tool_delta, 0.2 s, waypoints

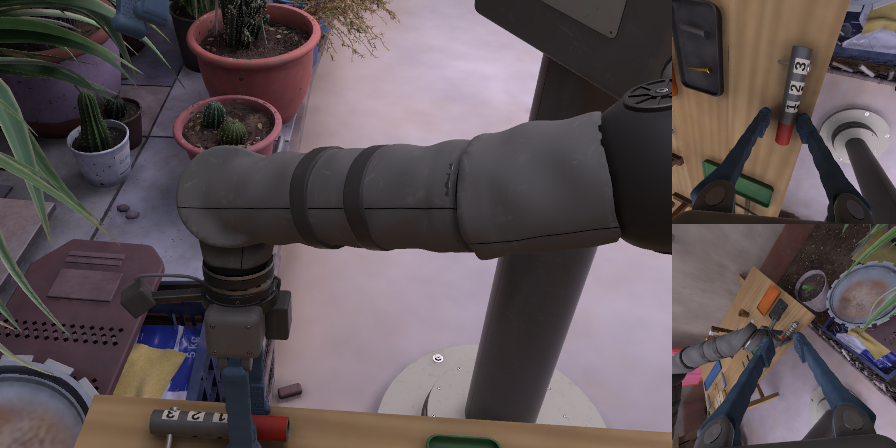R -188 291 621, -9 64 -76, -68 52 52, 30. L -90 614 377, -1 96 -27, 5 27 96, 42. Camera 637, 0 67 74, 100 0 0

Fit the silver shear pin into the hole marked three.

R500501500500500500500 L500501485499499500502
